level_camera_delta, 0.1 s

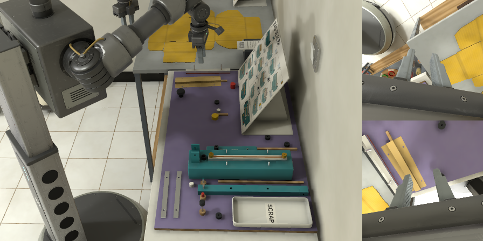R 29 985 1532, 4 100 -1, -21 0 -98, 38. L -293 988 1817, 0 100 0, 73 0 68, 28. Base. Camera 1973, -4 65 76, 100 6 0

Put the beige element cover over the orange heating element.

R500500500500500500500 L500500500 B500500505
